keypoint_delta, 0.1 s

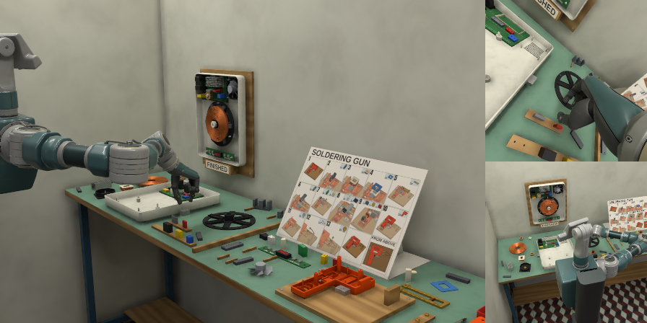R -194 514 1718, 1 100 0, 79 0 62, 13, tips 15 27 124, 15 67 126, 7 43 74, -10 41 66, -21 39 60. Base. Camera 605, 0 22 98, 100 1 0

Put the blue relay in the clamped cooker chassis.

R509501444503500502496500497t500500500i500500500m500500500r500500499l500500500 B500500500
